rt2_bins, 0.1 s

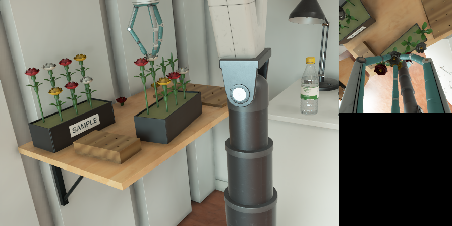R 365 -188 276, 0 0 -100, -95 -31 0, 31, tips 0 -22 200, 18 11 200, -19 11 200. Base. Camera -235 845 498, 45 -82 -35, -89 -44 -10

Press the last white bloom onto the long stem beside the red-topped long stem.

0 128 128 128 128 128 128 175 128 128 128 128 128 128 128 128 128 128 128 128
